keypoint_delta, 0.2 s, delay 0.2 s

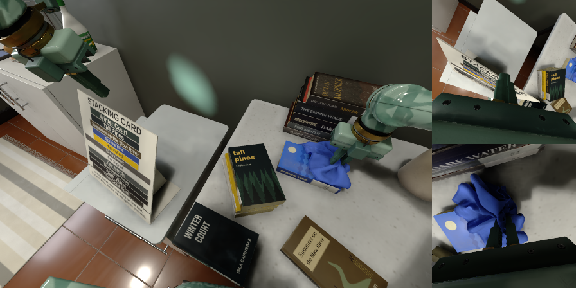R 352 433 279, 0 100 1, 90 1 -43, 9. L -252 231 333, 25 93 26, 96 -20 -20, 0. Base. Head 9 52. Camera 1235, 0 78 62, 100 0 0

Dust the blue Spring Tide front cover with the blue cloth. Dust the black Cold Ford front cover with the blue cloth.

R440502487505500496497500499 L500500500500500500500500500 B500500500
